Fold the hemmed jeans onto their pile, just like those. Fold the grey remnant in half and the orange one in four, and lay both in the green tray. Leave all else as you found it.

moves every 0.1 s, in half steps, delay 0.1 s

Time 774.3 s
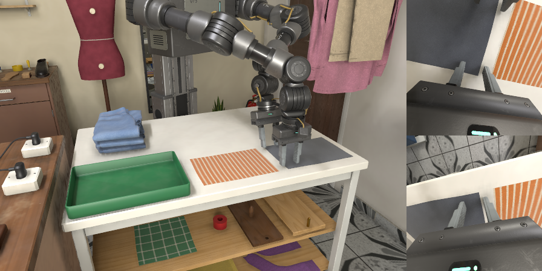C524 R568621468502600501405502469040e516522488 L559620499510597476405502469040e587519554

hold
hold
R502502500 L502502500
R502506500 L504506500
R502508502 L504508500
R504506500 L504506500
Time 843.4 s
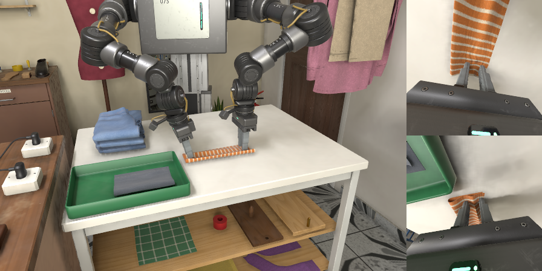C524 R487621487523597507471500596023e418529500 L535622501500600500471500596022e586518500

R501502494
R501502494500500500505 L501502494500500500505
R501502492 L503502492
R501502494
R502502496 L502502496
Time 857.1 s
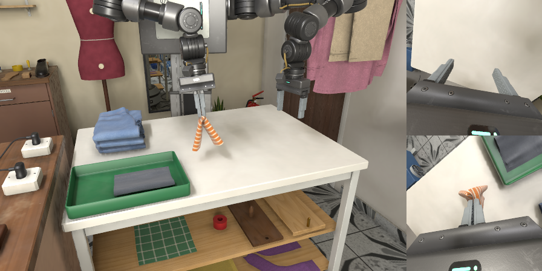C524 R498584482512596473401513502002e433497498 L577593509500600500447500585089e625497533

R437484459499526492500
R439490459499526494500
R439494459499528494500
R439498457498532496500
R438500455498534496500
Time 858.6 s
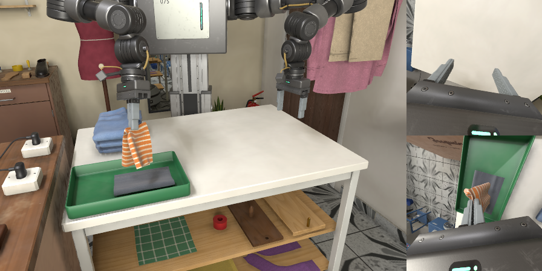C524 R450580447498593463436527572002e400497497 L577593509500600500447500585089e625497533

R452502463500522500500
R456506467500520500500
R458506467500520500500
R462508470498518500500
R465508472498518500500
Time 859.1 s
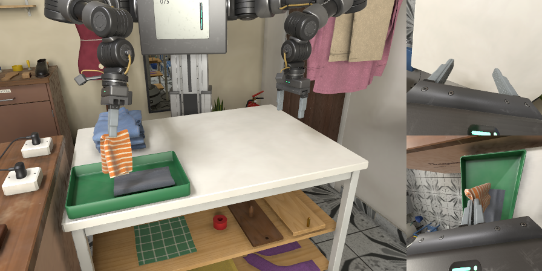C524 R438581438491593464451527583002e398498498 L577593509500600500447500585089e625497533

R467508476500516500500
R467508478500516500500
R471508477500514500500
R473508479500512500500
R476506483500512500500
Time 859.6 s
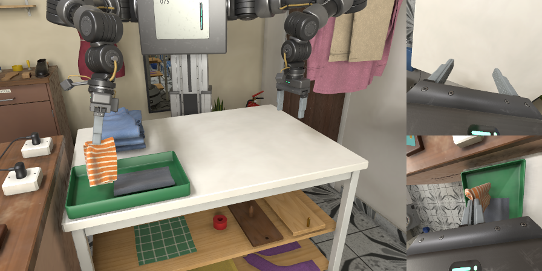C524 R430583432486593466463528589002e400501497 L577593509500600500447500585089e625497533

R478506486498512500500
R483506488498510500500
R485504490500508500500
R491502493
hold
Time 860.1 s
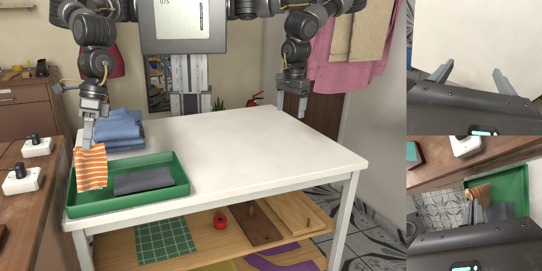C524 R424585428483593467472528592002e401503497 L577593509500600500447500585089e625497533

R500500500
hold
hold
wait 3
R500504504
R499510506
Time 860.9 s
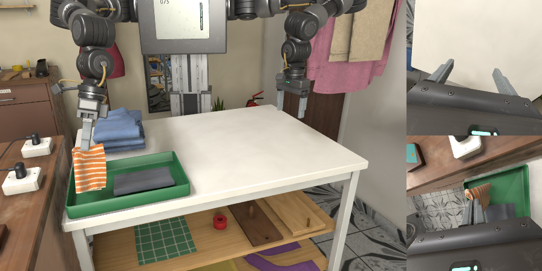C524 R424585427483593467472528592002e402503497 L577593509500600500447500585089e625497533

R499516506502500502500
R499518506
R500518504
R500516502
R503516494502500500500
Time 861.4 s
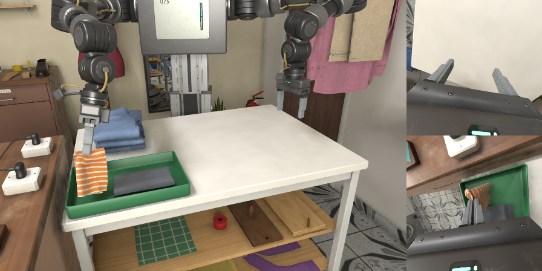C524 R424589429482593468472526592002e402505497 L577593509500600500447500585089e625497533

R505514487
R508508481498500498500
R508502479494500499500
R507500477492500499500
R505500477490500497500
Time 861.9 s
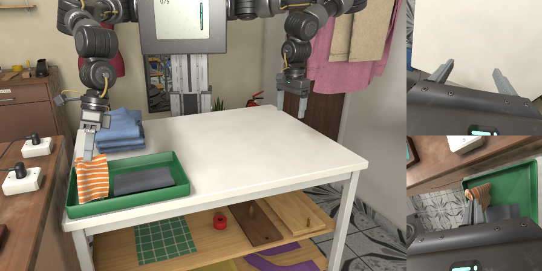C524 R425591425483593467472528592002e406508497 L577593509500600500447500585089e625497533

R507500475490500497500
R507500475492500497500
R507500477494500497500
R508500479494500499500
R506498483494500499500
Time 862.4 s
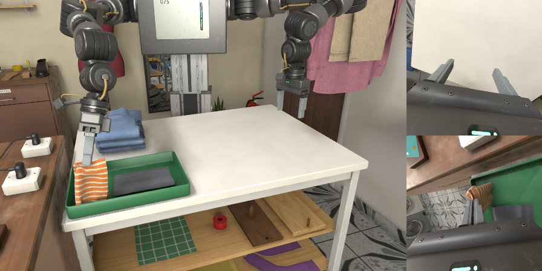C524 R427591419485590460473535590002e408509496 L577593509500600500447500585089e625497533

R504498485
hold
R502500496
hold
hold
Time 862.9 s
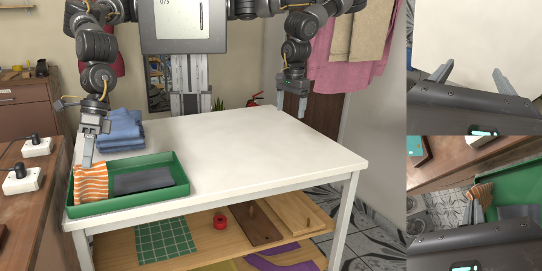C524 R428591416485590458473537589002e411510496 L577593509500600500447500585089e625497533

hold
hold
hold
R498502500
R498504500
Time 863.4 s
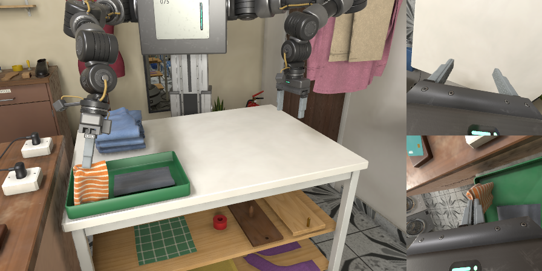C524 R428591416485590458473537589002e411510496 L577593509500600500447500585089e625497533

R496506502
R496506504
R495506507
R495504509
R494504515
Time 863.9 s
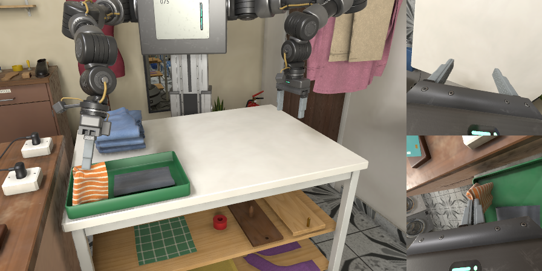C524 R427593417485590458473537589002e409511496 L577593509500600500447500585089e625497533

R492502521
R491502527498500498500
R489504529
R489508531498500498500
R489510531498500498500e462496506
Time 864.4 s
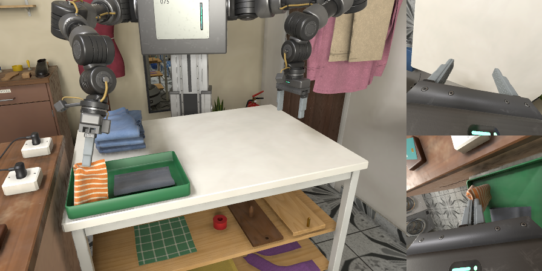C524 R425594423486589457473539588002e400510497 L577593509500600500447500585089e625497533

R491514531496500498500
R491516531496500498500
R489520531494500499500
R489522529494500499500
R489526529494502497500
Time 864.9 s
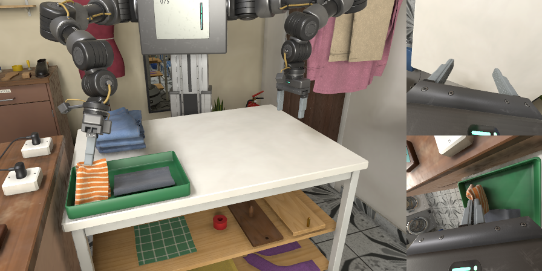C524 R423597431487587453473543586002e391511500 L577593509500600500447500585089e625497533

R491526529
R491526527496500498500
R493526525496498498500
R493528523496500498500
R494526521496500498500
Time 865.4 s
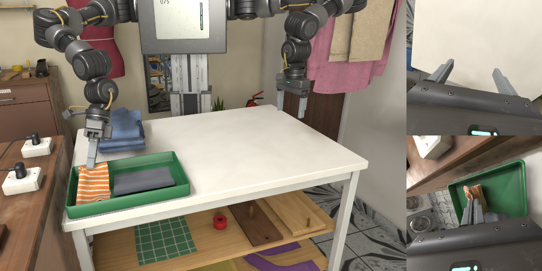C524 R421604438488586450474546585002e383515503 L577593509500600500447500585089e625497533

R492526519496500498500
R494526519
R494522515
R496520515498500500500
R497518510
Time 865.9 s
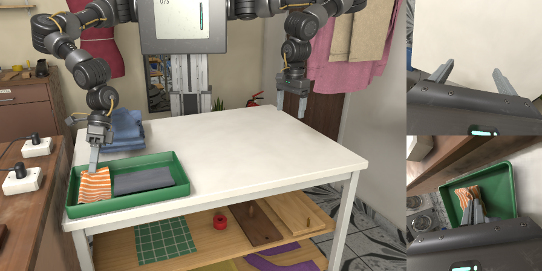C524 R419610442489584448475549584002e380520505 L577593509500600500447500585089e625497533

R497518510498500498500
R499512506
R497510506
R498506504
hold
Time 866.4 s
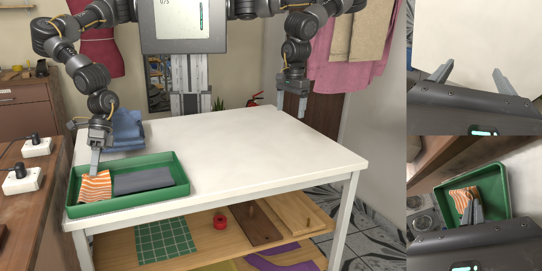C524 R419614444489584447475550583002e378522506 L577593509500600500447500585089e625497533

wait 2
R498500504e504494498
R499502508
R497504512500500502500
R496506515502500502500
R494508515
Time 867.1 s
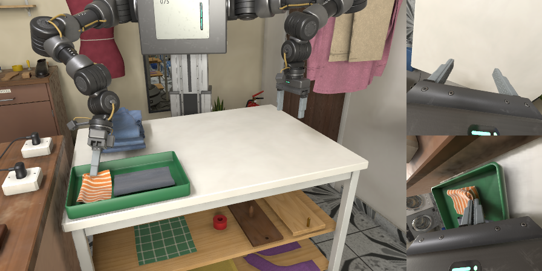C524 R418615445489584447475550583002e378522506 L577593509500600500447500585089e625497533

R494510515502500500500
R496512515502500500500
R495510513
R497508508502502502500
R499508506
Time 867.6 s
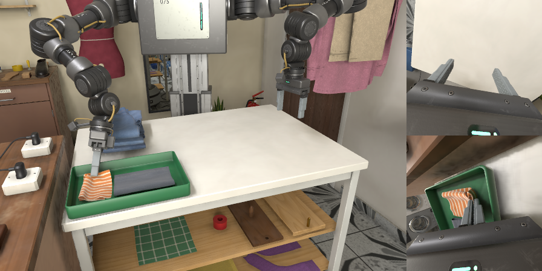C524 R417617449489585448474548584002e376523507 L577593509500600500447500585089e625497533

hold
hold
hold
hold
hold
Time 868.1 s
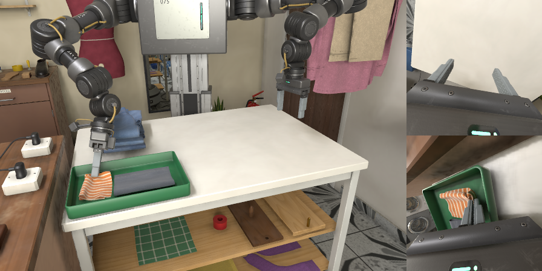C524 R417618450488585449475547585002e377524507 L577593509500600500447500585089e625497533

R500498496500500500510
R501496494500500500516
R503494492
R503494492
R501496494
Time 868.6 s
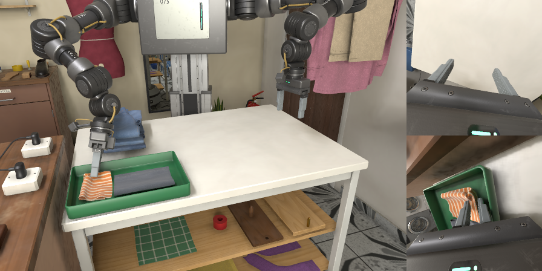C524 R417618449488585449475547585018e377524507 L577593509500600500447500585089e625497533

R502496496
R502494502
R503488508
R503484512
R503478512
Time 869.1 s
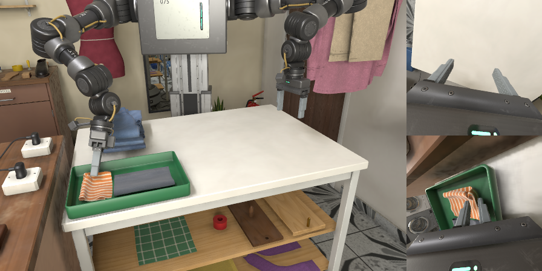C524 R418616449488585449475547585018e378523506 L577593509500600500447500585089e625497533

R501476510
R501474506502500500500
R502472500506500501500
R503472494508500503500
R505476491508500503500
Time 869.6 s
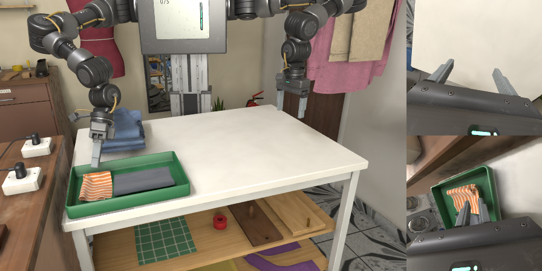C524 R418610450488586450474546585018e377519506 L577593509500600500447500585089e625497533

R503480492508500503500
R501488494
hold
R500500500
hold
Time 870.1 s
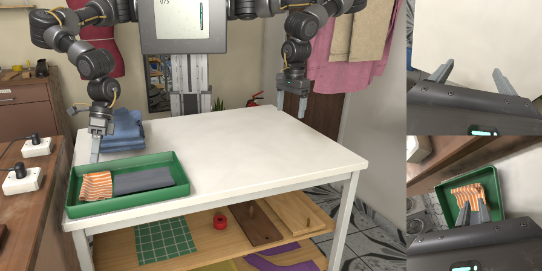C524 R419606449486588455474541587018e379516504 L577593509500600500447500585089e625497533

hold
R500500496504500500505
R499502490508500501514
R496502486512498501500
R496504484514498502525
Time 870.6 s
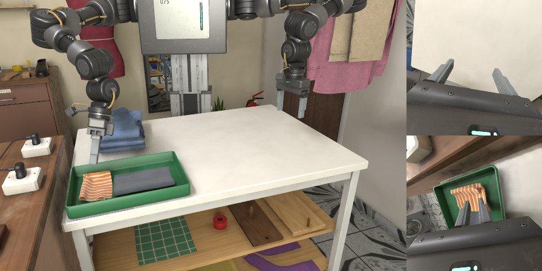C524 R419606447486590458474537589026e381516504 L577593509500600500447500585089e625497533

R496504482516500502500
R496506480518500502513
R494508481520498502500
R492510483523498503504
R494512483520500502500
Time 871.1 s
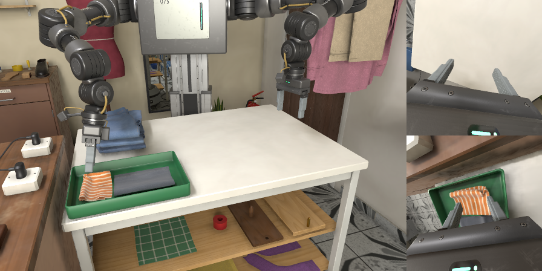C524 R417608443485595473472522593061e388515501 L577593509500600500447500585089e625497533

R494514485516500502500
R494516485514500500500
R494518487512498499500
R493520491510500499500
R491520495506500499500
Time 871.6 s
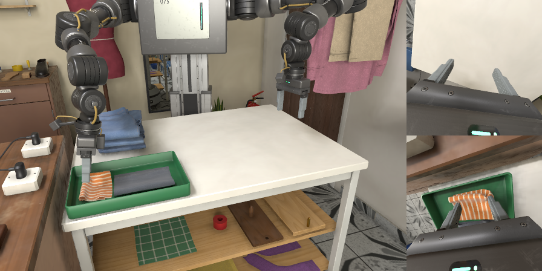C524 R416612439485598487471509595061e401518498 L577593509500600500447500585089e625497533

R494518497
R494516497502500502500
R494516497
R496514498
R496514498
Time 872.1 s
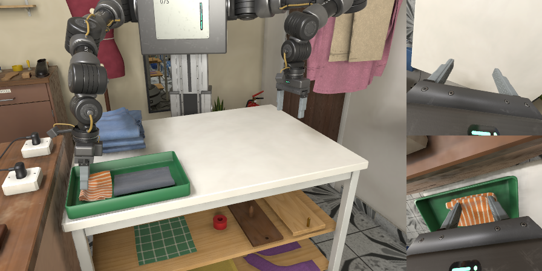C524 R414617438485598490471506596061e409523498 L577593509500600500447500585089e625497533

R496512498
R496510500
R498508500
hold
hold
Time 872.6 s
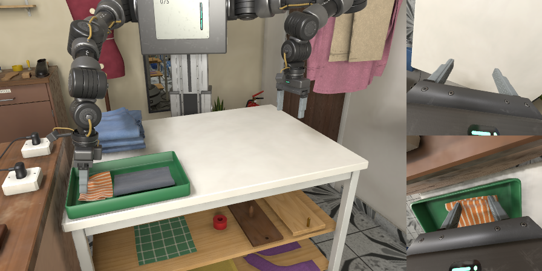C524 R413619438485598489471506596061e410525499 L577593509500600500447500585089e625497533

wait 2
R500498500
R500494500
R500490500
R500486500
R500482502
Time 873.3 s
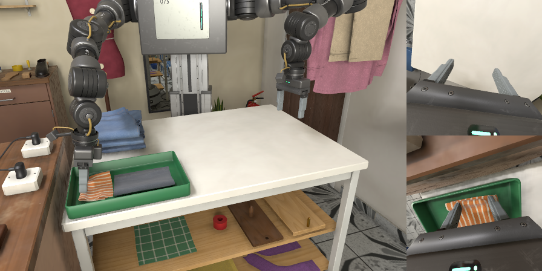C524 R414618438485598489471506596061e409524498 L577593509500600500447500585089e625497533

R500478502498500498500
R500476502
R500472504496500498507
R501470508492500497500
R505466511487500495500e436466503
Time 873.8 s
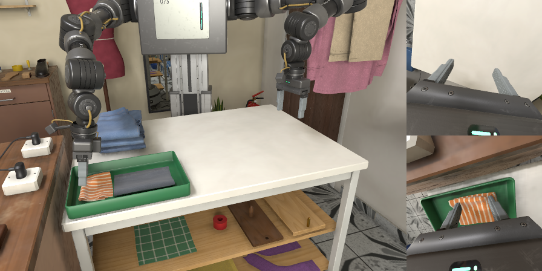C524 R414613438485598487471508595061e403520498 L577593509500600500447500585089e625497533

R508464515487500495500
R510464521487500495506
R510464521487500495500
R510466521490500497500
R508472517492500497500
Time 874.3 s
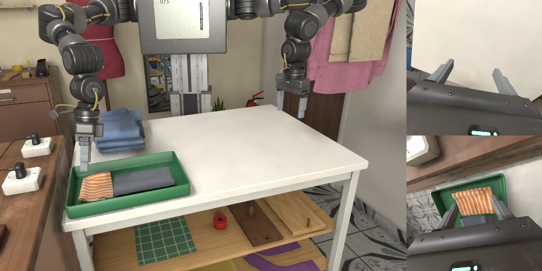C524 R416604442489596476472520594074e388512501 L577593509500600500447500585089e625497533

R508478515
R503488508498500498500
hold
R500500500
hold
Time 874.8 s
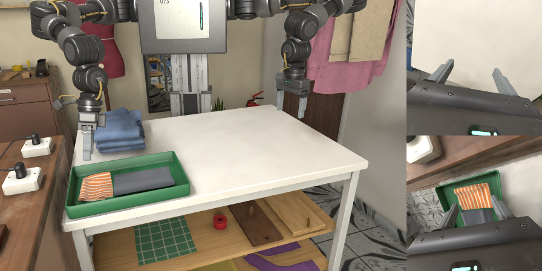C524 R417599445490596472472524593074e383510502 L577593509500600500447500585089e625497533

hold
R505492506500498498500
R509484511500498496505
R514476515499498494500
R518472518499498492500
R525470521499498492500
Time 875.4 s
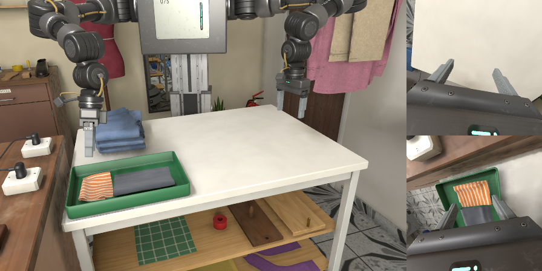C524 R419596447493596472472525593079e381508503 L577593509500600500447500585089e625497533

R527468525501498490507
R531466527501498490500
R536464530501496488505
R540464534501496488500
R544466537501496488504
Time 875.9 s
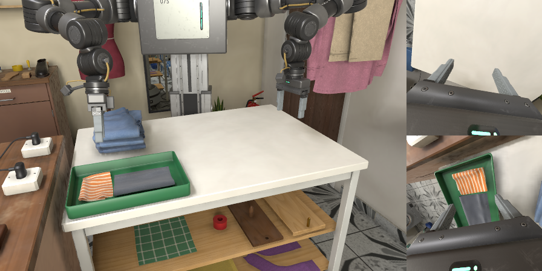C524 R427588453501596471472528592091e377505504 L577593509500600500447500585089e625497533

R549472541500496486500
R553476542500496486500
R555482544501496488500
R560484546503496488505e511494495
R564486549503496488500e517492492
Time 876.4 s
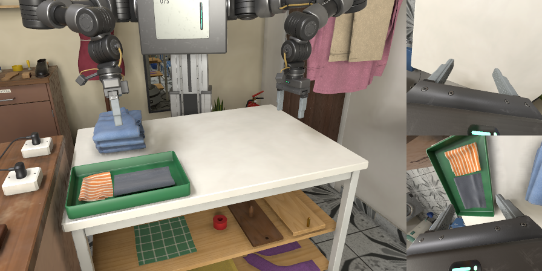C524 R439581463513595471472531591095e375503505 L577593509500600500447500585089e625497533

R568484549503496488500
R570486550503496488500
R572488552503496488504
R575490554503496490500
R574492552503496490500
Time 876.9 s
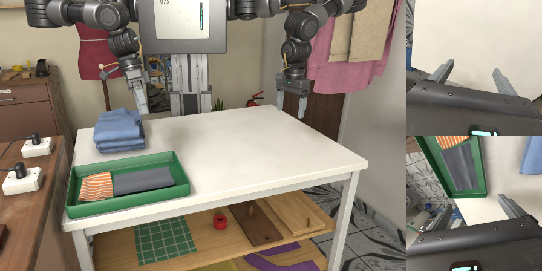C524 R456577475524593474473533591104e381503503 L577593509500600500447500585089e625497533

R574492550503496490500
R572494548503496490500
R568496547501496490500
R565496545501496492505
R559496542501498492500
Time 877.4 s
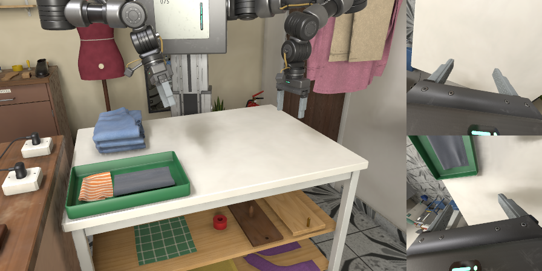C524 R475576488533591476473534590104e393504499 L577593509500600500447500585089e625497533

R554498536501498494506
R546500529501498494500
R537500526e534498494
R522500516
R507500505500500498500
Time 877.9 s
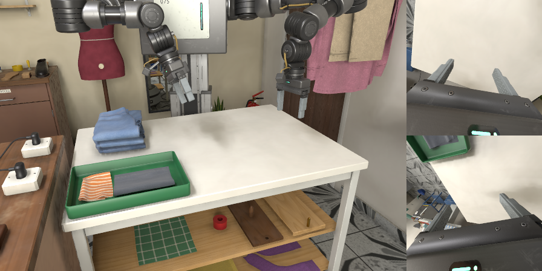C524 R488575496538590477473534590110e404506497 L577593509500600500447500585089e625497533

hold
R498498500
hold
hold
hold
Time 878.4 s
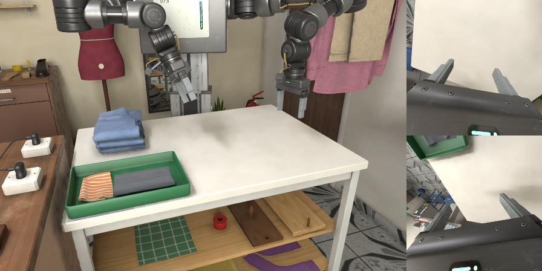C524 R489575497539589477473534590110e404505497 L577593509500600500447500585089e625496533

R500500500
hold
hold
hold
hold
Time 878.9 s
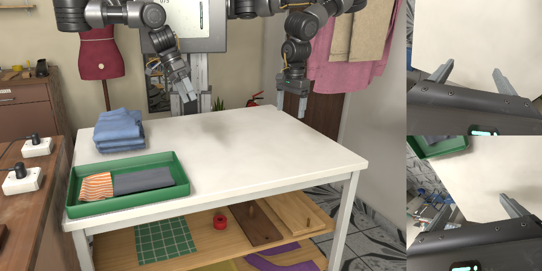C524 R489575497539589477473534590110e404505497 L577593509500600500447500585089e625496533

hold
hold
hold
hold
hold
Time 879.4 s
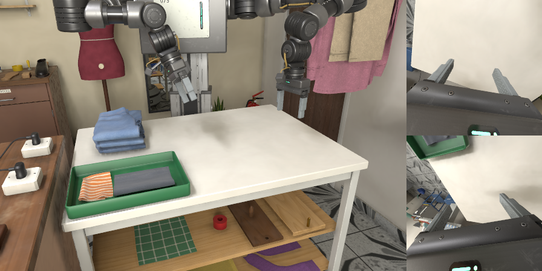C524 R489575497539589477473534590110e404505497 L577593509500600500447500585089e625496533

done
